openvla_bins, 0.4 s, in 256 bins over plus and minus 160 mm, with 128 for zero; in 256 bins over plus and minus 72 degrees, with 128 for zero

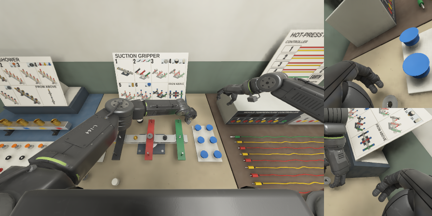R 326 -39 570, 0 62 79, -64 -60 47, 40, tips 13 13 105, 20 65 106, 5 65 105, -9 34 55, -18 33 50. L 181 73 712, 0 61 79, -86 40 -31, 42, tips 13 -12 104, 20 -66 105, 5 -66 105, -8 -33 56, -18 -33 50. Base. Head 0 52. Camera 649, 0 -61 -79

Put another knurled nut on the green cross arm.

128 128 128 128 128 128 126 128 128 128 128 128 128 128 128 128 128 128 128 128 128 128 128 137 138 128 128 128 92 128 123 128 128 134 128 128 134 128 128 128 128 128 128 128 128 128 128 128 128
